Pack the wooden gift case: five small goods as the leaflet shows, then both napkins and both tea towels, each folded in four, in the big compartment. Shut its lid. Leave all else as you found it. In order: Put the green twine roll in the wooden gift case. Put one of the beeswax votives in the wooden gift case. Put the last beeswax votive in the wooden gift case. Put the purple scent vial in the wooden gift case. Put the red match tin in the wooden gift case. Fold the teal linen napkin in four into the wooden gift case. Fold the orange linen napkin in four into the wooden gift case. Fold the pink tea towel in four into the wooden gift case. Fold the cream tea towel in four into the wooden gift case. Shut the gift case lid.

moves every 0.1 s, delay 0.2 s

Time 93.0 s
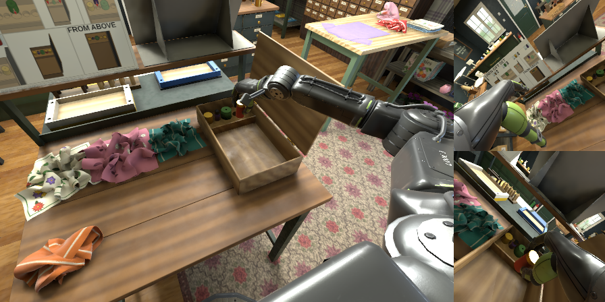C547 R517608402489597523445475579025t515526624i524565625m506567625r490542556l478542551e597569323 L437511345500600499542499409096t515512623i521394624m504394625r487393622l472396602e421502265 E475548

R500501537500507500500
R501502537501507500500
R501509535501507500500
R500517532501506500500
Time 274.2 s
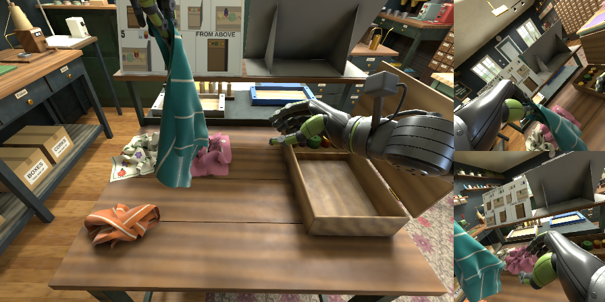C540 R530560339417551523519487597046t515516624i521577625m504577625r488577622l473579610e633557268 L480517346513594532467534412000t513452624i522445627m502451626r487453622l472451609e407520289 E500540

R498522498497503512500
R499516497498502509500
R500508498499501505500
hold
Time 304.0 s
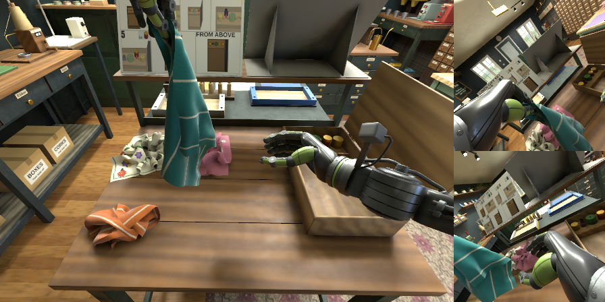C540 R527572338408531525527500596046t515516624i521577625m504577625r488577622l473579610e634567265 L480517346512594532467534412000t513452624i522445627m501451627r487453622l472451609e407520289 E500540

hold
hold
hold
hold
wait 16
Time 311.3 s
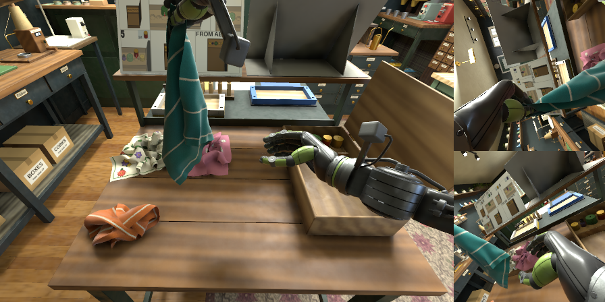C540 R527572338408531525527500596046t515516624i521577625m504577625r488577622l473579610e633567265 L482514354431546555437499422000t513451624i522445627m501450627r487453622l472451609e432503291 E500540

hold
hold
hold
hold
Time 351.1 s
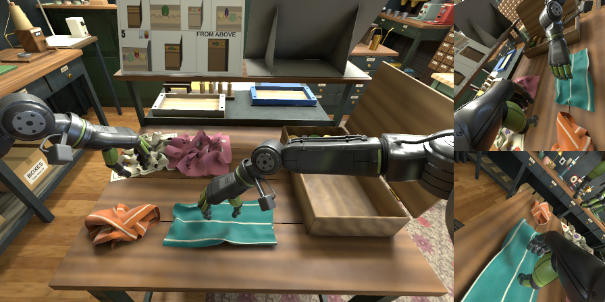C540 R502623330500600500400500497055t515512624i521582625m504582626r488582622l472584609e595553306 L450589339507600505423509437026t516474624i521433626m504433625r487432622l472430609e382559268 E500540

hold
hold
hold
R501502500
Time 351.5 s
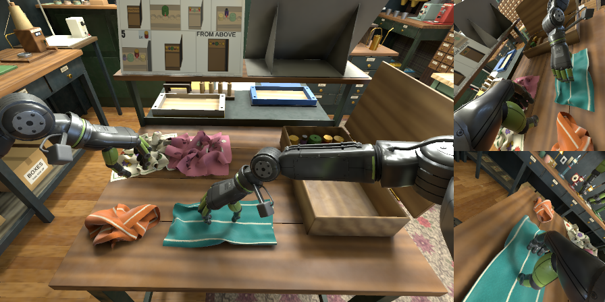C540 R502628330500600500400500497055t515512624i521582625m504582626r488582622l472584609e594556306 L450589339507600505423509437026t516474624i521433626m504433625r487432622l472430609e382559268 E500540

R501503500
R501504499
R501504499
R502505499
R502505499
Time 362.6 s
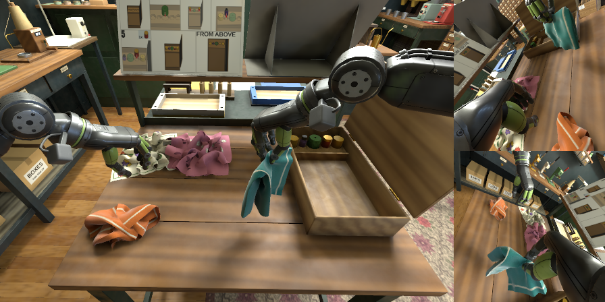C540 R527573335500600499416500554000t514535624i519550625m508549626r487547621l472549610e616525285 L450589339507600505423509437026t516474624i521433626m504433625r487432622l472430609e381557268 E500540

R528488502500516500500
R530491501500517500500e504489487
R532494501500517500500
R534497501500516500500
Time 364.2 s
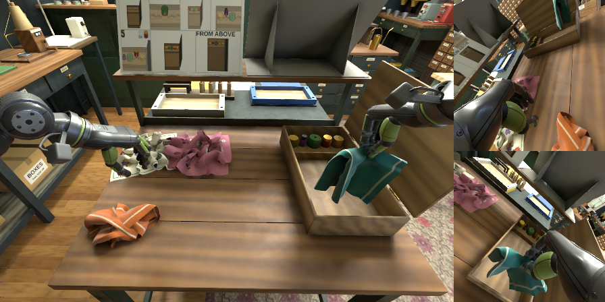C540 R583572338499600500497500600000t514535624i521550626m502549626r487547621l472549610e636534255 L450589340507600505423509437026t516474624i521433626m504433625r487432622l472430609e381557268 E500540

R506537503e498502508
R503535503e497506512
R502530502
R502521501500500500500
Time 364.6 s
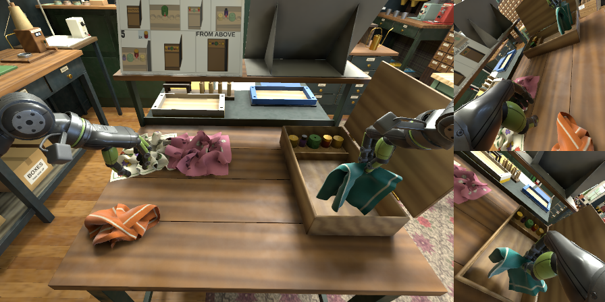C540 R587586340499600500502500600000t514535624i521550626m502549626r487547621l472549610e637539254 L450589340507600505423509437026t516474624i521433626m504433625r487432622l472430609e381557268 E500540

R501511500
R501504500
hold
hold
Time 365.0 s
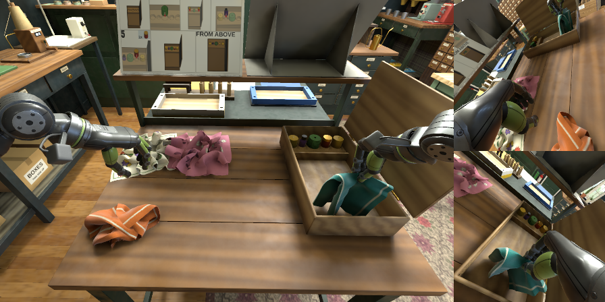C540 R587593341499600500502500600000t514535624i521550626m502549626r487547621l472549610e638542255 L450589340507600505423509437026t516474624i521433626m504433625r487432622l472430609e381557268 E500540

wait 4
R501504503
R501507507
R501511511
R501512515
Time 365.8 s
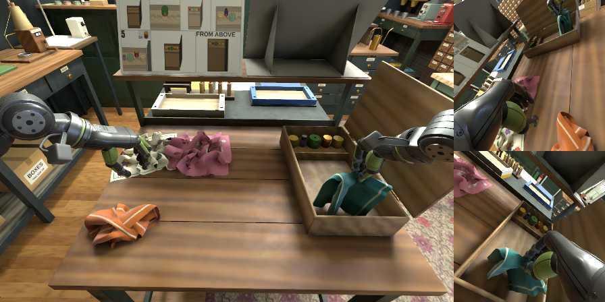C540 R588594342499600500502500600000t514535624i521550626m502549626r487547621l472549610e637542256 L450589340507600505423509437026t516474624i521433626m504433625r487432622l472430609e381557268 E500540

R502514516
R502514516
R502514516
R501513517501499499500
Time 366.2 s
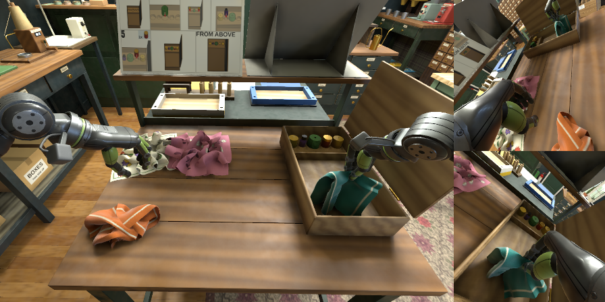C540 R588599348499600499502501600000t514535624i521550626m502549626r487547621l472549610e635541261 L450589340507600505423509437026t516474624i521433626m504433625r487432622l472430609e381557268 E500540

R501513517500499499500
R501513517499500500500
R502513517e486494523
R502512518499500500500
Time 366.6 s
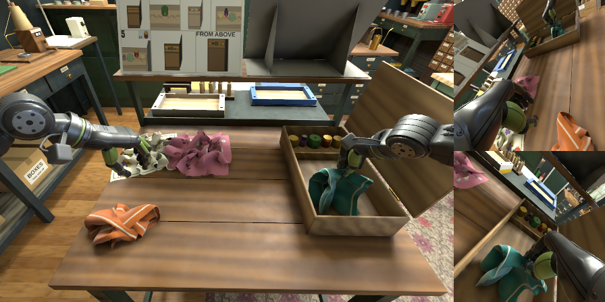C540 R588605356500600499501501600000t514535624i521550626m502549626r487547621l472549610e632541268 L450589340507600505423509437026t516474624i521433626m504433625r487432622l472430609e381557268 E500540

R501511518498500500500
R501512517
R501513517499500500500
R502513517498500500500
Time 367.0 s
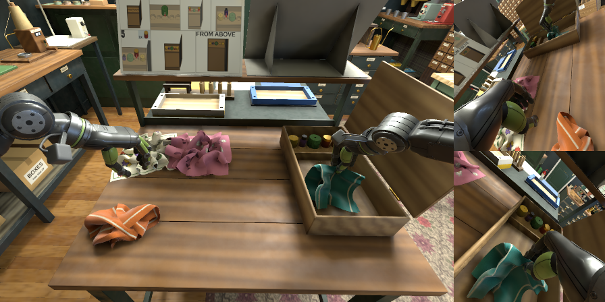C540 R588610364500600496501504600000t514535624i521550626m502549626r487547621l472549610e628540276 L450589339507600505423509437026t516474624i521433626m504433625r487432622l472430609e381557268 E500540

R502513518498500500500
R501513517498500500500
R501514516498500500500
R501514517498500500500
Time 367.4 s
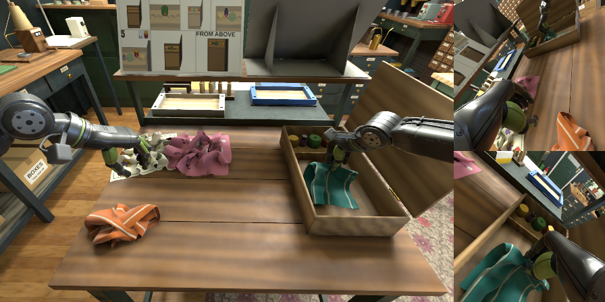C540 R588615371500600493501507600000t514535624i521550626m502549626r487547621l472549610e623542283 L450589339507600505423509437026t516474624i521433626m504433625r487432622l472430609e381557268 E500540

R501514517497500500500
R501514516497500500500
R502512513498500500500
R502509509498500500500
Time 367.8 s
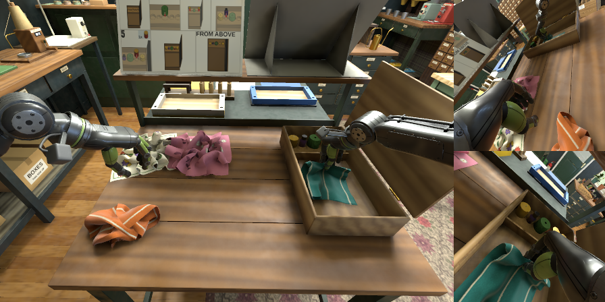C540 R588621378500599488501512599000t514535624i521550626m502549626r487547621l472549610e617546290 L450589339507600505423509437026t516474624i521433626m504433625r487432622l472430609e381557268 E500540

R502505504
Re493494505
hold
hold
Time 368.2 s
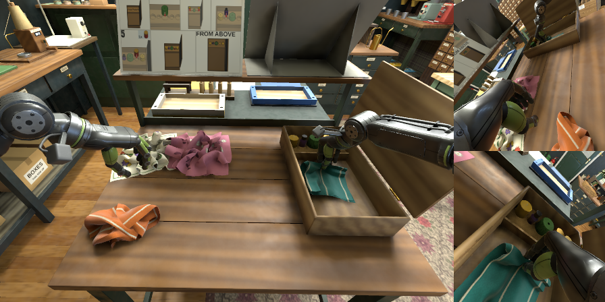C540 R588624381500599486501514599000t514535624i521550626m502549626r487547621l472549610e612550294 L450589339507600505423509437026t516474624i521433626m504433625r487432622l472430609e381557268 E500540

hold
hold
R501502502t505529488i498485493m502492495r500502500l500502500
R501502503t503515494i499497498m501501497r500508501l499508501
R501502502t502499499i499510500m502512499r500514501l499513500
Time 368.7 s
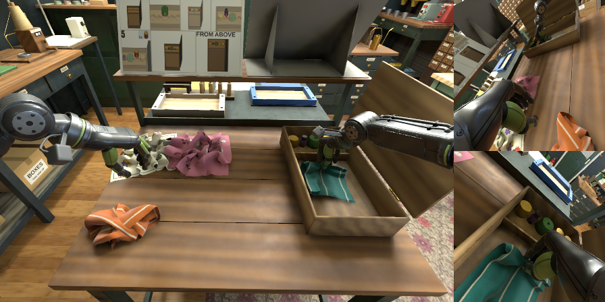C540 R588624382500599486501514599000t514535624i521550626m502549626r487547621l472549610e612549295 L450589339507600505423509437026t516474624i521433626m504433625r487432622l472430609e381557268 E500540

Rt501493500i499514501m501513500r500517501l500514500
Rt501489501i499515500m502513500r500511500
Rt500492501i500508500m501507500l501507499
Rt500497500i500502499m500502500
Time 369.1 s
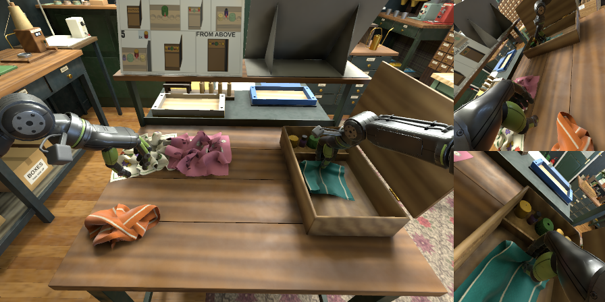C540 R588625382500599486501514599014t515533624i521561626m503562625r487563622l472563610e611549295 L450589339507600505423509437026t516474624i521433626m504433625r487432622l472430609e381557268 E500540

Rm500502501
Rt500501500m500502501l500501500
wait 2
R500496501m500503500
R500490502
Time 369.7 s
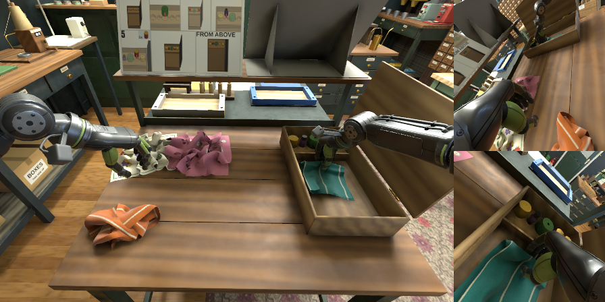C540 R588625382500599486501514599022t515528624i521565625m504564625r487566622l472568609e611549295 L450589339507600505423509437026t516474624i521433626m504433625r487432622l472430609e381557268 E500540

R500483503
R500478503m500499500
R499476500502499501500
R498477497503498501500
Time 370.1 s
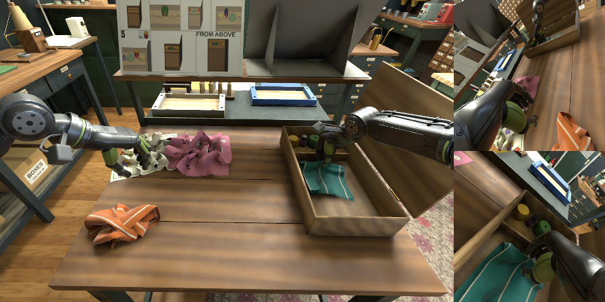C540 R588621383500599486501514599023t515529624i521565625m504567625r487566622l472568609e611548295 L450589339507600505423509437026t516474624i521433626m504433625r487432622l472430609e381557268 E500540

R497477493504498500500
R496477492504498500500e504481493
R495478491504498501500
R495478491504497501500
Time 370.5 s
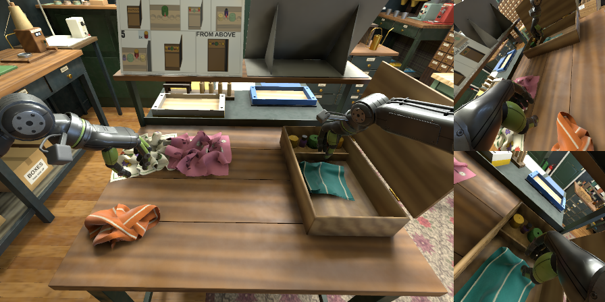C540 R587610383500600490499510600022t515529624i521565625m504566625r487566622l472568609e614543292 L450589339507600505423509437026t516474624i521433626m504433625r487432622l472430609e381557268 E500540

R495478490504497500500
R495479491504497500500
R497483493503498500500
R498488494502499501500
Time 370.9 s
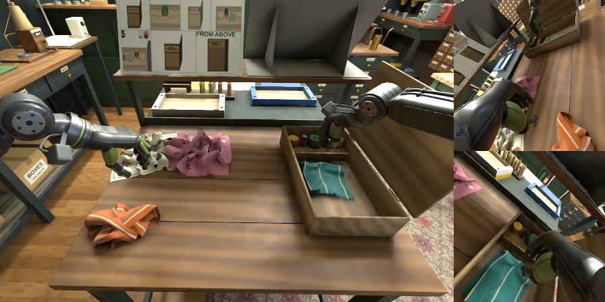C540 R584600379500600496495504600022t515529624i521565625m504566625r487566622l472568609e618538287 L450589339507600505423509437026t516474624i521433626m504433625r487432622l472430609e381557268 E500540

R499494497
R500498499
hold
hold
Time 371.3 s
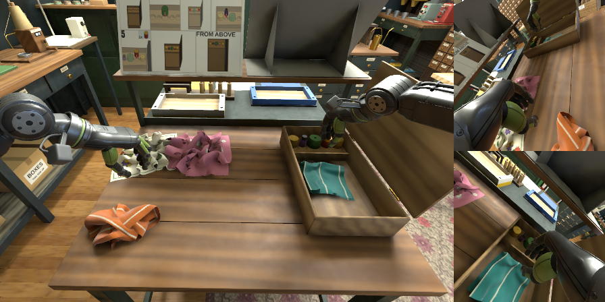C540 R583594377499600500493500600022t515529624i521565625m504566625r487566622l472568609e621536284 L450589339507600505423509437026t516474624i521433626m504433625r487432622l472430609e381557268 E500540

R498499496500500501500t500491500i500509500m500509500r500509500l500509500 L497503497500497500500t499512500i500488500m500488500r500490500l500490500
R495496493500500503500 L491507494499494501500t499517500i500483500m500485501r500483500l500483500
R491492489500501505500 L485510491498490501500m500486500
R488491486500502506500e499490497 L481513490498488501500
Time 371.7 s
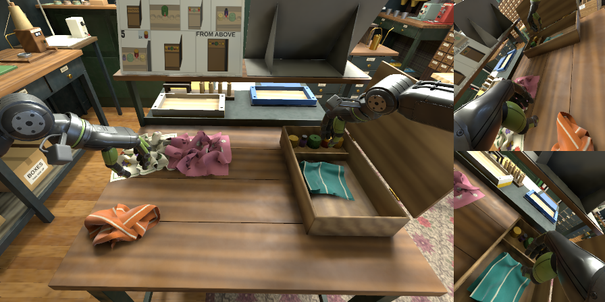C540 R582594377499600500493500600026t515527624i521567625m504568625r487568622l472570609e621536284 L449589339507600505424509436031t515476624i521430626m504430625r487430622l472428609e381557267 E500540

R487490486500502506500 L478515489499487502500
R487490486500502507500 L478515489498487502500
R487490486500502507500 L479514490498486501500
R487490486500502507500 L479514490498486501500
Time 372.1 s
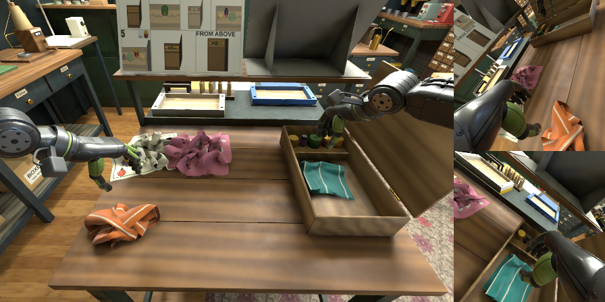C540 R577590372491600500496499600040t515520624i521574625m504574625r487575622l472577609e623534281 L441594336504600504435506424059t514490624i521416626m504416625r487416622l472413609e377557259 E500540

R486490486499502507500 L478514489498487502500
R487490485499502507500 L479515489498487502500
R487491485500502507500 L483517491499488502500
R485492484500502509500 L487519493499491501500
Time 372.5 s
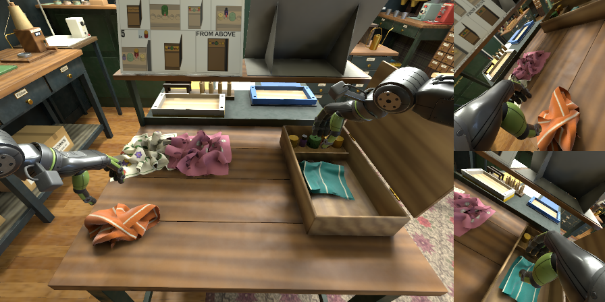C540 R570585367481598500499499600040t515520624i521574625m504575625r487575622l472577609e625533277 L430600331502600501452502412060t514491624i521416626m504416625r487416622l472413609e375556249 E500540

R484493483500502511500 L491519495499495501500
R483494482500502512500 L494519496
R482495481501503512500e501495496 L496520497
R481496481501503512500e501496497 L498521497
